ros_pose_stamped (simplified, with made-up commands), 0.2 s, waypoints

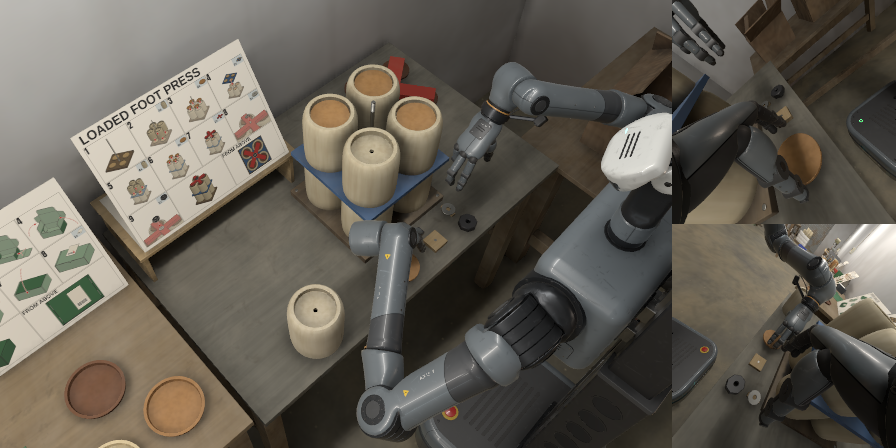R 409 -130 196, 0 -1 -100, 5 100 -1, 94, tips 17 -9 123, 29 101 125, 6 103 124, -13 40 66. L 412 89 56, 0 -1 -100, 5 100 -1, 95, tips 17 9 123, 29 -102 125, 6 -103 125, -13 -40 66. Base. Camera 0 740 1399, 37 -38 -84, -72 -70 0
right_pose: {position: {x: 0.4095, y: -0.1298, z: 0.1962}, orientation: {x: 0.026, y: 1.000, z: -0.003, w: 0.001}}
right_gripper: {position: 0.0944}
right_thumb: {thumb_x: 0.0172, thumb_y: -0.0090, thumb_z: 0.1232}
right_index: {index_x: 0.0285, index_y: 0.1008, index_z: 0.1252}
right_middle: {middle_x: 0.0056, middle_y: 0.1031, middle_z: 0.1243}
right_ring: {ring_x: -0.0131, ring_y: 0.0402, ring_z: 0.0664}
left_pose: {position: {x: 0.4118, y: 0.0890, z: 0.0562}, orientation: {x: -0.028, y: -1.000, z: 0.007, w: 0.000}}
left_gripper: {position: 0.0950}
left_thumb: {thumb_x: 0.0171, thumb_y: 0.0090, thumb_z: 0.1230}
left_index: {index_x: 0.0287, index_y: -0.1021, index_z: 0.1248}
left_middle: {middle_x: 0.0056, middle_y: -0.1027, middle_z: 0.1249}
left_ring: {ring_x: -0.0131, ring_y: -0.0404, ring_z: 0.0662}
base: {forward: 0.0000, left: 0.0000, turn_left: 0.000}

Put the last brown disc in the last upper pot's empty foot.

right_pose: {position: {x: 0.4095, y: -0.1298, z: 0.1964}, orientation: {x: 0.026, y: 1.000, z: -0.003, w: 0.001}}
right_gripper: {position: 0.0951}
right_thumb: {thumb_x: 0.0174, thumb_y: -0.0095, thumb_z: 0.1232}
right_index: {index_x: 0.0284, index_y: 0.1028, index_z: 0.1250}
right_middle: {middle_x: 0.0056, middle_y: 0.1033, middle_z: 0.1243}
right_ring: {ring_x: -0.0132, ring_y: 0.0402, ring_z: 0.0662}
left_pose: {position: {x: 0.4119, y: 0.0890, z: 0.0441}, orientation: {x: -0.027, y: -1.000, z: 0.007, w: 0.000}}
left_thumb: {thumb_x: 0.0171, thumb_y: 0.0082, thumb_z: 0.1233}
left_index: {index_x: 0.0283, index_y: -0.1023, index_z: 0.1249}
left_middle: {middle_x: 0.0056, middle_y: -0.1021, middle_z: 0.1249}
left_ring: {ring_x: -0.0132, ring_y: -0.0407, ring_z: 0.0667}
